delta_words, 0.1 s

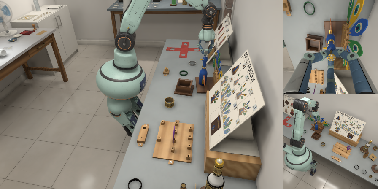R 340 625 1241, 1 100 -1, 79 -1 -62, 9, tips 0 -11 145, 12 7 145, -11 7 145. Base. Camera 1650, -4 59 81, 100 8 0

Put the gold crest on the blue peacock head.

R down 5 tipaway 0 close 2t500518490i476488484m524487483
